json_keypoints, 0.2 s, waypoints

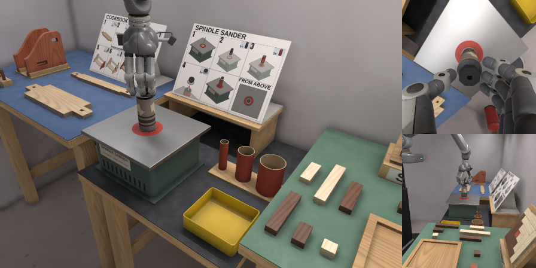R 611 77 1041, -1 0 -100, -68 -73 0, 48, tips 0 -37 176, 30 34 178, 0 35 178, -30 35 178. Camera 129 -654 1399, 60 60 -53, 71 -70 3
{"arm": {"points": [611.9, 77.0, 1161.4, 634.7, 102.0, 1041.2, 587.9, 51.9, 1041.5], "thumb": [0.0, -37.0, 175.9], "index": [30.3, 34.0, 178.2], "middle": [0.0, 34.8, 177.9], "ring": [-30.3, 34.6, 178.1]}}

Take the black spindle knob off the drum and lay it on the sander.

{"arm": {"points": [612.1, 77.3, 1161.3, 631.4, 98.7, 1041.2, 591.6, 55.6, 1041.5], "thumb": [0.0, -32.0, 175.9], "index": [30.3, 29.0, 178.2], "middle": [0.0, 27.3, 177.9], "ring": [-30.3, 29.6, 178.1]}}
